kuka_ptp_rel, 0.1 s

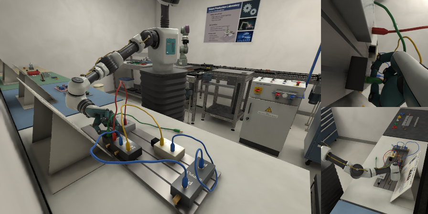R joints 15 61 48 128 -65 -148, 467 -612 60, 81 -14 -57, 27 95 15, 1, tips 15 36 106, 25 58 109, 7 46 62, -10 44 55, -22 43 50. Torso joints 434. Base. Camera 1000 -724 385, -77 52 -38, 56 83 0

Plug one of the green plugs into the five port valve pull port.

PTP_REL {A1 0.05, A2 -0.01, A3 -0.07, A4 -0.02, A5 -0.04, A6 -0.02}
GRIP(0.0)
SET_thumb({thumb_x 0.1, thumb_y 1.5, thumb_z -0.6})
SET_index({index_x 0.4, index_y -1.4, index_z -0.4})
